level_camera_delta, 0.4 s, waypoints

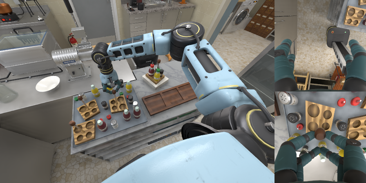R -139 446 365, 0 100 0, -91 0 -42, 16, tips 19 -16 130, 19 16 130, -19 5 126, -19 -5 126. L -463 257 9, 0 100 0, 87 0 50, 112, tips 19 66 131, 19 -66 131, -19 -66 131, -19 66 131. Base. Head -30 52. Camera 614, 0 79 61, 100 0 0

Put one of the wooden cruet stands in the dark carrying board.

R500484500500500500484t500532480i500455465m500468474r500532474 L500500501500500500500 B500500500 E504498
